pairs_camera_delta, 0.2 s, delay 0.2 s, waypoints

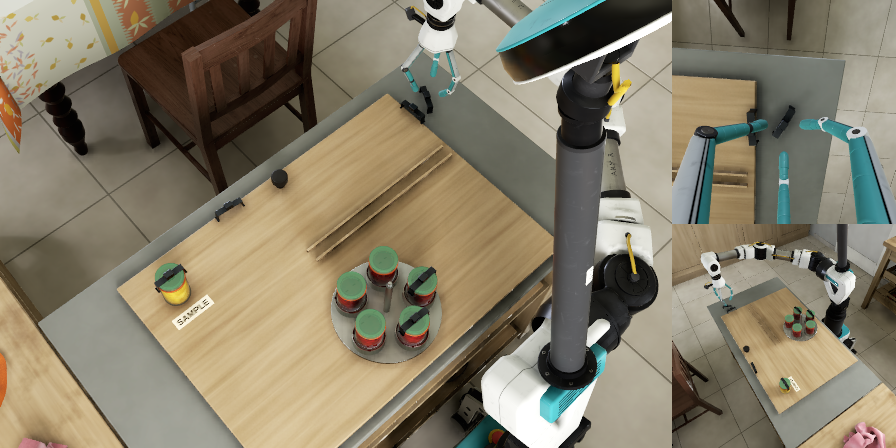R 221 -326 1766, 1 49 87, 96 -23 12, 56, tips 0 -35 200, 30 17 199, -30 17 200. Base. Camera 1461, 0 -48 -88

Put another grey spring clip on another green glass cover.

position x=+0 y=-3 z=+3 rotation rx=+0.5 ry=-0.3 rz=-0.6 grip=-1 thumb thumb_x=+0 thumb_y=+1 thumb_z=-1 index index_x=+0 index_y=+0 index_z=+0 middle middle_x=+0 middle_y=+0 middle_z=+0 | base forward=+0 left=+0 turn_left=+0.0
